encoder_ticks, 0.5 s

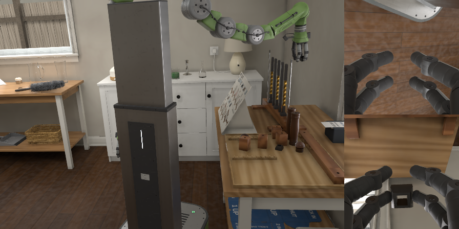R joints 48 54 9 53 133 137 60, 513 -654 1127, 15 -5 -99, 92 36 12, 21, tips 18 -19 147, 18 18 147, -18 20 147, -18 -20 147. L joints 49 -20 10 52 144 68 143, 75 287 607, -36 -2 -93, -88 -33 34, 20, tips 18 18 146, 18 -18 146, -18 -18 146, -18 18 146. Torso joints 836. Base. Camera -1342 -668 1402, 87 38 -31, 38 -92 -5
2598,2657,2156,2646,3561,3610,2735,21,18,-19,147,18,18,147,-18,20,147,-18,-20,147,2603,1822,2162,2637,3685,2822,3679,20,18,18,146,18,-18,146,-18,-18,146,-18,18,146,836,0,0,2048

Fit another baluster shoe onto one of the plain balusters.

2598,2656,2157,2647,3560,3611,2735,21,18,-19,147,18,18,147,-18,-16,128,-18,16,128,2603,1824,2161,2635,3685,2822,3679,20,18,18,146,18,-18,146,-18,-19,147,-18,19,147,836,-4,-6,2062
